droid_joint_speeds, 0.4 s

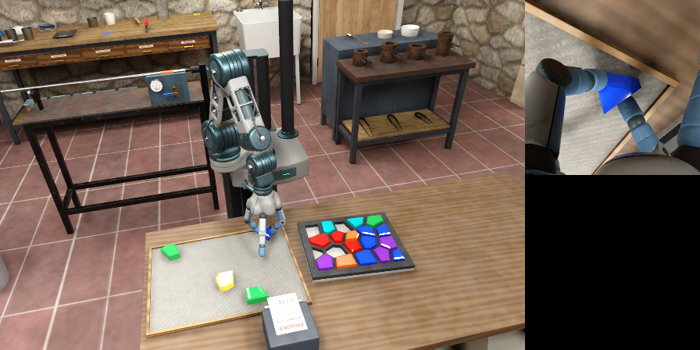R joints 47 -69 13 144 0 23 -51, 395 -33 834, 0 0 -100, 29 96 0, 23, tips 0 -20 156, 118 0 144, 0 22 157, -118 0 144. Torso joints 584. Base. Camera 1409 -202 1729, -82 14 -55, 20 98 -5

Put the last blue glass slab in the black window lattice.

[0.15, -0.19, -0.10, -0.12, 0.00, 0.22, 0.10, 0.95, 0.000, 0.000, 0.000, -0.022, 0.000, 0.015, 0.000, 0.000, 0.000, 0.022, 0.000, 0.015, -0.001, 0.000, 0.000, 0.000]
